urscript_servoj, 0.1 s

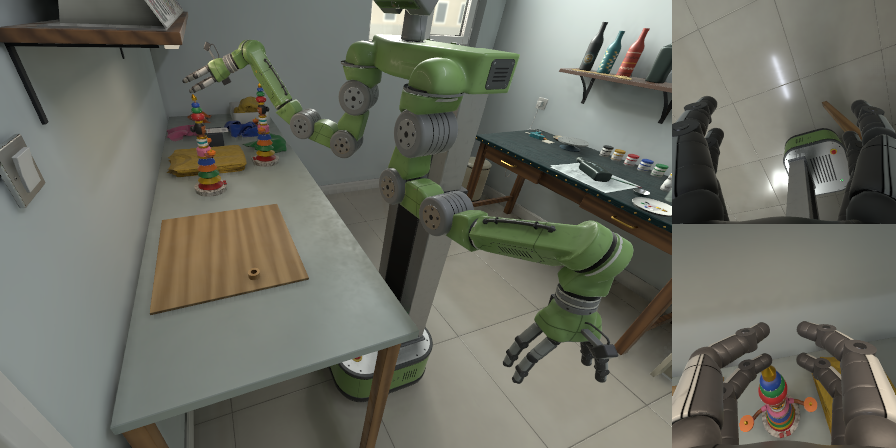R joints 42 11 80 52 60 -100 102, 610 -515 419, 89 -15 -43, -17 -99 0, 26, tips 18 -21 147, 18 21 147, -18 21 147, -18 -21 147. L joints 96 -16 95 37 48 -132 111, 29 659 124, -2 19 -98, 93 -36 -9, 126, tips 18 74 147, 18 -74 147, -18 -74 147, -18 74 147. Torso joints 646. Base. Camera 556 833 664, -31 -77 -56, -94 35 4
servoj([0.7405, 0.1970, 1.3934, 0.9014, 1.0511, -1.7425, 1.7758]) # right
rq_move(203) # right
set_thumb([0.018, -0.021, 0.147]) # right
set_index([0.018, 0.021, 0.147]) # right
set_middle([-0.018, 0.021, 0.147]) # right
set_ring([-0.018, -0.021, 0.147]) # right
servoj([1.6815, -0.2777, 1.6536, 0.6387, 0.8413, -2.3035, 1.9306]) # left
rq_move(0) # left
set_thumb([0.018, 0.074, 0.147]) # left
set_index([0.018, -0.074, 0.147]) # left
set_middle([-0.018, -0.074, 0.147]) # left
set_ring([-0.018, 0.074, 0.147]) # left
set_torso([0.646])
set_base([0.000, 0.000, 0.0000])

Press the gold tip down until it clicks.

servoj([0.7431, 0.1903, 1.3915, 0.9057, 1.0516, -1.7385, 1.7706]) # right
set_base([0.000, 0.000, 0.0001])
